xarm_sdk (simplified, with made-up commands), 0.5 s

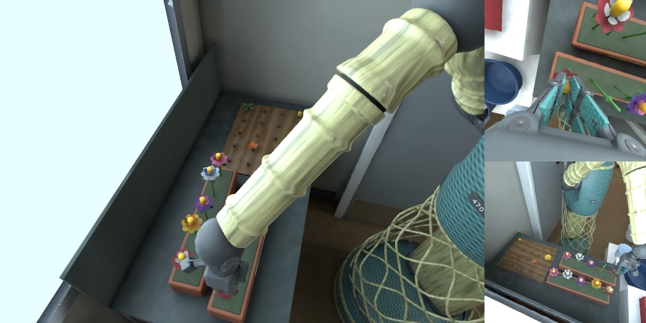R 809 5 201, 1 -1 -100, -48 -88 0, 12. Base. Camera 808 222 912, -13 -62 -78, -97 22 -2
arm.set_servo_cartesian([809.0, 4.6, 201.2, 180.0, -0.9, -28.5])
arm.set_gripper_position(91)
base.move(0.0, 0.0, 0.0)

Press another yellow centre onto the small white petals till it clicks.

arm.set_servo_cartesian([808.3, 4.3, 184.6, 180.0, -0.9, -28.5])
arm.set_gripper_position(3)
base.move(-0.1, 0.0, 0.0)
